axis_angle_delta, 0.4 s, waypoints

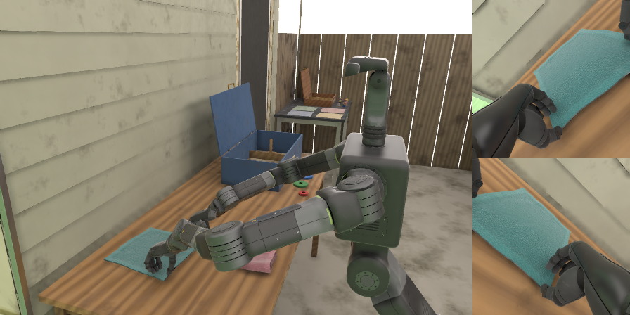R 598 -66 813, 9 0 -100, 100 2 9, 27, tips 15 26 124, 21 68 125, 4 68 125, -13 68 122, -28 70 109. L 618 158 812, 9 -2 -100, -98 20 -9, 27, tips 15 -26 124, 21 -68 125, 4 -68 125, -13 -68 121, -28 -70 109. Base. Camera 15 1083 1572, 33 -89 -31, -94 -35 1

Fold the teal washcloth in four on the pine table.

right position: 0.0 0.0 -1.6; gripper: 2.7; thumb: 0.0 -0.1 0.0; index: 0.0 0.0 0.0; middle: 0.0 0.0 0.0; ring: 0.0 0.0 0.0; little: 0.0 0.0 0.0
left position: -0.2 0.0 -1.7; thumb: 0.0 0.0 0.0; index: 0.0 0.0 0.0; middle: 0.0 0.1 0.0; ring: 0.0 0.1 0.0; little: 0.0 0.0 0.0
base: 0.0 0.0 0.0
